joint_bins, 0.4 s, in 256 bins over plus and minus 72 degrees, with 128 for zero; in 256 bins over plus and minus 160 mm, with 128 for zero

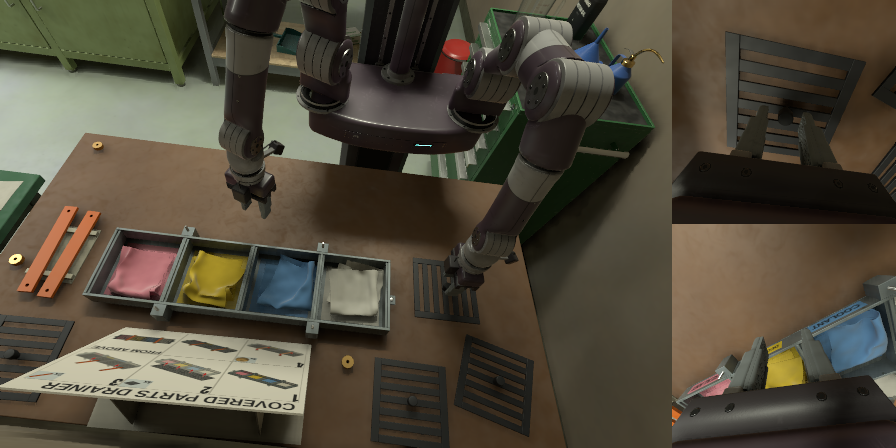R joints 25 8 44 108 0 20 -5, 329 -313 135, 0 0 -100, 34 94 0, 42. L joints -1 40 29 97 -1 14 -88, 423 183 43, 0 0 -100, 100 0 0, 39. Torso joints 810. Base. Camera 774 -138 812, -53 2 -85, -9 99 8

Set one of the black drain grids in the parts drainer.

128 128 128 128 128 128 128 115 128 132 129 125 128 125 128 106 128 128 128 128
